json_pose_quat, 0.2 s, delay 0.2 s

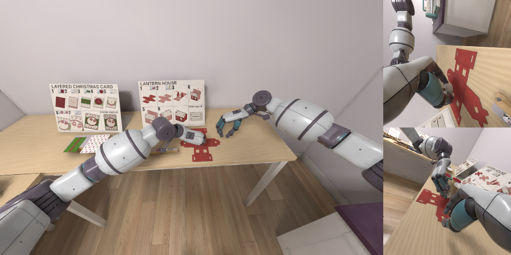R 733 -218 72, -12 20 -97, 19 97 17, 14, tips 21 41 153, 29 75 154, 6 75 155. L 733 -63 52, 69 -24 -68, 34 94 0, 17, tips 22 -33 153, 23 -84 154, 9 -56 78. Base. Head -3 41. Camera 227 -5 577, 75 -4 -66, -5 -100 0
{"right": {"position": [0.733, -0.218, 0.072], "rotation": [0.069, -0.088, -0.989, -0.093], "gripper": 0.014, "thumb": [0.021, 0.041, 0.153], "index": [0.029, 0.075, 0.154], "middle": [0.006, 0.075, 0.155]}, "left": {"position": [0.733, -0.063, 0.052], "rotation": [0.392, 0.157, 0.904, -0.067], "gripper": 0.017, "thumb": [0.022, -0.033, 0.153], "index": [0.023, -0.084, 0.154], "middle": [0.009, -0.056, 0.078]}, "base": [0.000, 0.000, 0.000], "head": [-0.049, 0.720]}

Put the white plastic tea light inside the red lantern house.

{"right": {"position": [0.734, -0.213, 0.069], "rotation": [0.070, -0.093, -0.989, -0.092], "index": [0.029, 0.075, 0.155], "middle": [0.006, 0.076, 0.155]}, "left": {"position": [0.733, -0.086, 0.035], "rotation": [0.393, 0.157, 0.904, -0.068], "gripper": 0.001, "thumb": [0.022, -0.045, 0.150], "index": [0.024, -0.072, 0.152]}}
